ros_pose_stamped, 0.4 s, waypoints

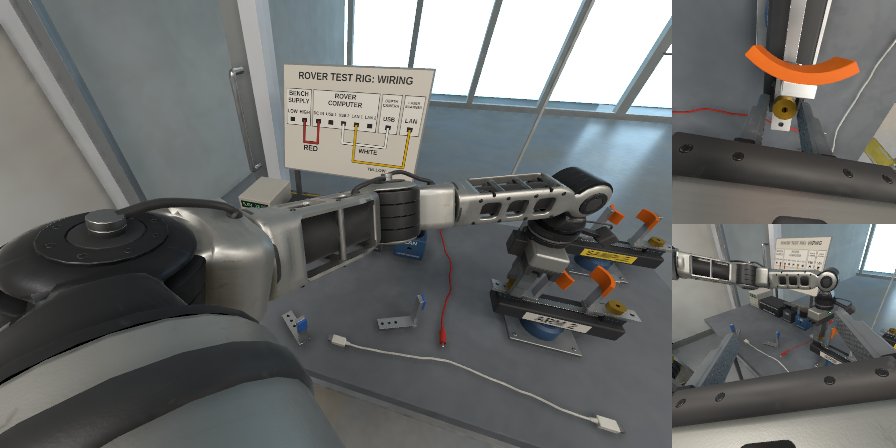R 400 -184 1150, 16 99 -7, 97 -14 20, 110. L 582 110 919, -1 0 -100, -87 -49 1, 33. Base. Head 52 38. Camera 93 68 1329, 49 62 -62, 79 -62 0
right_pose: {position: {x: 0.4001, y: -0.1837, z: 1.1500}, orientation: {x: -0.505, y: -0.529, z: -0.561, w: 0.388}}
right_gripper: {position: 0.1100}
left_pose: {position: {x: 0.5822, y: 0.1101, z: 0.9190}, orientation: {x: 0.864, y: -0.504, z: -0.002, w: 0.002}}
left_gripper: {position: 0.0333}
base: {forward: 0.0000, left: 0.0000, turn_left: 0.000}
head: {pan: 0.906, tilt: 0.663}

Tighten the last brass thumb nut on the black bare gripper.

left_pose: {position: {x: 0.5824, y: 0.1102, z: 0.9191}, orientation: {x: 0.864, y: -0.504, z: -0.002, w: 0.002}}
left_gripper: {position: 0.0003}
base: {forward: 0.0002, left: 0.0000, turn_left: 0.000}
